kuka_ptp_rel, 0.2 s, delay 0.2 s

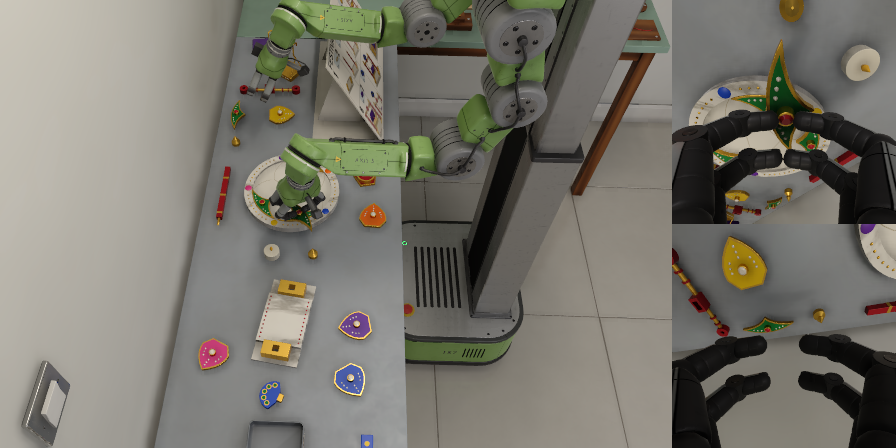R joints -11 -7 38 74 141 100 79, 574 -140 150, 39 -7 -92, 17 99 0, 25, tips 18 -21 131, 18 20 130, -18 20 130, -18 -20 130. L joints 7 -13 29 83 51 -113 -118, 463 185 86, 14 -22 -97, 86 51 1, 11, tips 18 14 131, 18 -12 131, -18 -9 129, -18 8 129. Torso joints 827. Base. Camera 341 1064 1269, 2 -58 -82, -100 -3 0

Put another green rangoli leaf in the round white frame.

R: PTP_REL {A1 -0.05, A2 0.10, A3 -0.04, A4 -0.10, A5 -0.03, A6 -0.01, A7 0.05}
R: GRIP(25.6)
L: PTP_REL {A1 -6.17, A2 -0.78, A3 -0.59, A4 0.29, A5 0.76, A6 -0.32, A7 -5.12}
L: GRIP(0.0)
L: SET_thumb({thumb_x 0.0, thumb_y -0.9, thumb_z -1.1})
L: SET_index({index_x 0.0, index_y 1.9, index_z -0.8})
L: SET_middle({middle_x 0.0, middle_y 2.7, middle_z -1.0})
L: SET_ring({ring_x 0.0, ring_y -2.7, ring_z -1.0})
